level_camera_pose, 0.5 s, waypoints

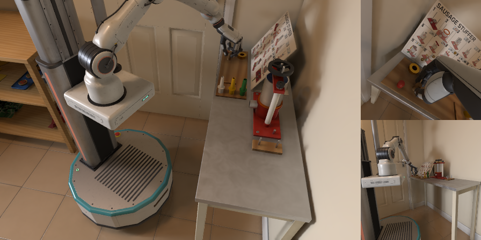R 285 802 1334, 0 100 0, 98 0 -18, 14, tips 21 49 176, 34 85 178, 9 83 177, -14 57 91, -30 56 82. Base. Camera 1594, -1 71 70, 100 1 0
R571701583500600500598500482014t500500500i500500500m500500500r500500500l500500500 B500500500

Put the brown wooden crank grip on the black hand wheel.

R571697583500600500598500482000t502510497i499492498m500497499r500501492l500502493
